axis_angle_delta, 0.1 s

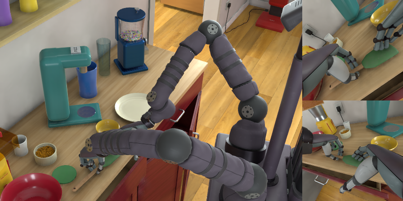R 544 12 46, 9 74 -67, 96 -25 -14, 106, tips 15 -18 140, 21 102 141, 4 103 141, -12 102 136, -28 105 121. L 639 93 15, 1 3 -100, -92 39 0, 12, tips 14 -23 140, 24 -50 141, 6 -50 140, -9 -32 67, -22 -32 60. Camera 217 1161 1246, 15 -78 -61, -97 -22 4

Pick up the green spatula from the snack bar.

right position: 0.6 0.1 0.3; rotation: 0.47 0.85 -0.22 2.2; gripper: 10.6; thumb: 0.0 0.0 0.1; index: 0.0 0.0 0.0; middle: 0.0 0.0 0.0; ring: -1.1 1.2 -0.1; little: 0.0 0.0 0.0
left position: 0.0 0.0 -0.3; rotation: -0.07 -0.99 -0.11 0.2; gripper: 0.0; thumb: 0.2 -1.7 -0.5; index: -0.2 0.8 -0.4; middle: -0.1 0.5 -0.3; ring: 0.0 0.0 -0.4; little: 0.0 -0.1 -0.3
